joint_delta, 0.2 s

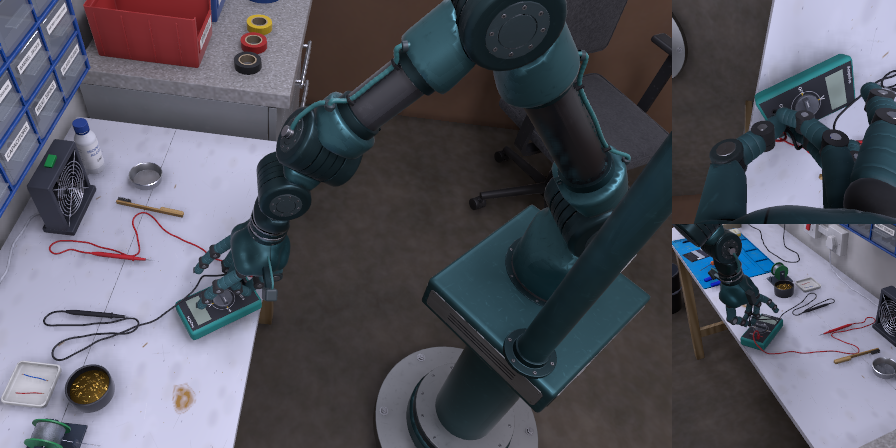R joints -57 33 114 -1 20 -4, 324 482 829, 11 21 -97, 46 86 23, 0, tips 0 -8 143, 35 78 145, 12 0 143, -12 10 146, -35 78 145. Camera -127 763 1654, 43 -46 -77, -64 -76 9

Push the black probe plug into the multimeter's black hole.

R494505500511501503500t500517491i500501500m500492496r500483492l500500500
